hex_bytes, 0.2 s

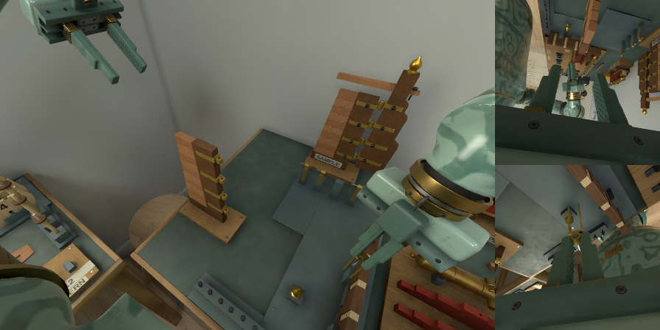R 171 308 121, -27 95 -14, 48 1 -88, 10. L -192 128 339, 59 71 -38, 54 0 84, 40. Base. Camera 486, 0 71 70, 100 0 0

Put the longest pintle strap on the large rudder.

66298A87372B80257BFFF800800800800800800A38800800800
